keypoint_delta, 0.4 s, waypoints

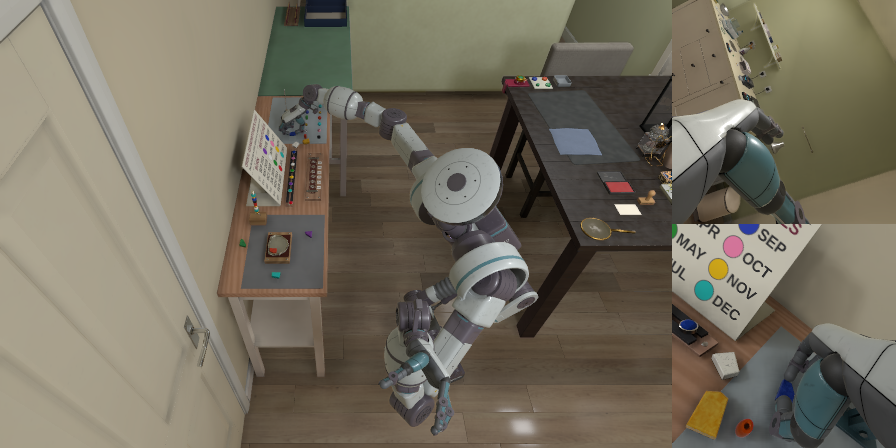R -236 1429 1855, -3 100 0, -99 -3 -15, 13, tips 24 34 133, 26 80 136, 9 54 83. L 165 1015 343, -59 -17 -79, -78 -11 61, 119, tips 21 13 152, 30 -130 154, 6 -130 154. Base. Camera 1434, 0 76 65, 100 1 0

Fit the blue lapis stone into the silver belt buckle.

R502461480488501498513501502t500508497i501492496m500501496 L500500500 B500500500
